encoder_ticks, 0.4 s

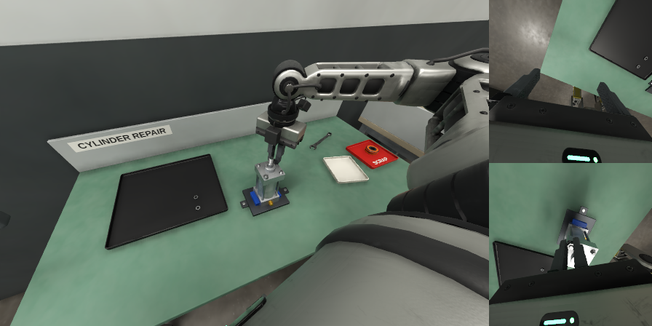R joints 105 75 -105 124 -87 88 -62, 350 -304 155, 0 0 -100, -94 -34 0, 12. L joints -32 133 36 111 123 -75 42, 395 257 253, 0 0 -100, 0 -100 0, 110. Torso joints 451. Base. Head -33 45. Camera 108 -45 476, 59 -39 -71, -54 -84 0
3247,2905,852,3457,1061,3045,1344,12,1689,3561,2462,3317,3445,1197,2525,110,451,0,0,2048,1673,2559

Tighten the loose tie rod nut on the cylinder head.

3260,2912,838,3469,1060,3042,1866,0,1689,3562,2461,3317,3444,1197,2525,110,451,0,0,2048,1674,2559
